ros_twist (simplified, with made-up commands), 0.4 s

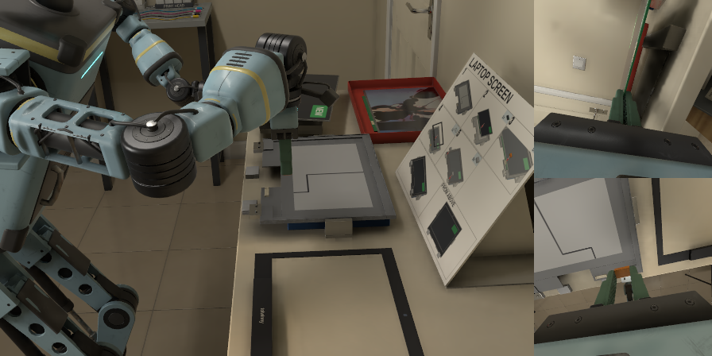R 540 -165 132, 1 0 -100, 0 -100 0, 25. L 468 416 66, 99 -16 -1, -1 -1 -100, 3. Base. Camera 539 -1260 657, -3 89 -45, 100 1 -5

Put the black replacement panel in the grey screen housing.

right_twist: {linear: {x: 0.000, y: 0.000, z: 0.000}, angular: {x: 0.00, y: 0.00, z: 0.00}}
right_gripper: {position: 0.000}
left_twist: {linear: {x: 0.022, y: -0.199, z: 0.017}, angular: {x: -0.01, y: -0.01, z: 0.11}}
left_gripper: {position: 0.000}
cmd_vel: {linear: {x: 0.000, y: 0.000}, angular: {z: 0.000}}
